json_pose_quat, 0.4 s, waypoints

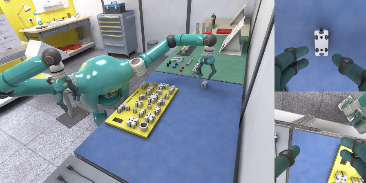R 356 -218 211, 0 1 -100, -79 62 0, 67, tips 0 -43 146, 12 41 147, -12 41 147. L 339 621 98, -1 0 -100, 90 44 -1, 38, tips 0 28 145, 12 -27 147, -12 -27 146. Base. Camera 1081 -128 655, -79 27 -55, 39 91 -11
{"right": {"position": [0.356, -0.218, 0.211], "rotation": [0.003, -0.437, 0.899, 0.004], "gripper": 0.067, "thumb": [0.000, -0.043, 0.146], "index": [0.012, 0.041, 0.147], "middle": [-0.012, 0.041, 0.147]}, "left": {"position": [0.339, 0.621, 0.098], "rotation": [0.002, -0.529, -0.848, 0.003], "gripper": 0.038, "thumb": [0.000, 0.028, 0.145], "index": [0.012, -0.027, 0.147], "middle": [-0.012, -0.027, 0.146]}, "base": [0.000, 0.000, 0.000]}

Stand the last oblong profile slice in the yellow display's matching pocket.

{"right": {"position": [0.357, -0.218, 0.211], "gripper": 0.068, "index": [0.012, 0.042, 0.147]}, "left": {"position": [0.337, 0.630, 0.040], "rotation": [0.002, -0.501, -0.865, 0.001], "middle": [-0.012, -0.026, 0.146]}}
